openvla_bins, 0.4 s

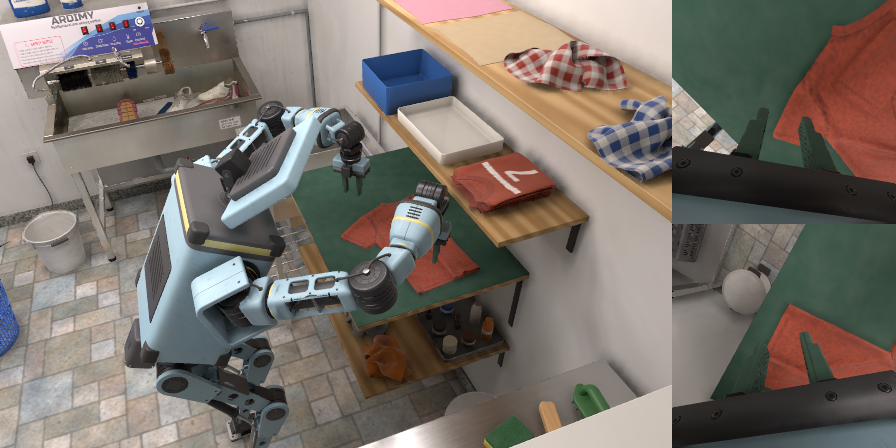R 252 90 1534, 5 78 63, -90 -24 37, 37. L 55 -114 1830, 6 77 63, 90 24 -38, 36. Base. Camera 2092, -5 -77 -64

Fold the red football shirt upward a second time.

126 136 136 126 111 112 78 125 142 124 126 99 102 77 128 128 128
